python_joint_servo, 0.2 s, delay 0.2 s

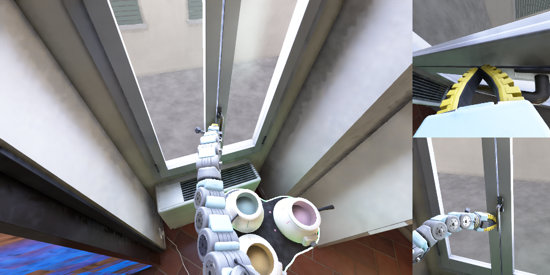R joints 45 15 -21 11 -45 -12 -73, 908 -271 1166, 79 -41 -46, 41 -20 89, 0. Torso joints 485. Base. Camera 295 -23 1832, 63 -20 -75, -30 -95 0
arm.servo_j([0.783, 0.263, -0.372, 0.200, -0.779, -0.216, -1.271])
arm.gripper.move(0.000)
torso.move(0.485)
base.move(0.000, 0.000, 0.000)

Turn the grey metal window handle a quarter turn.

arm.servo_j([0.826, 0.271, -0.360, 0.178, -0.783, -0.177, -1.362])
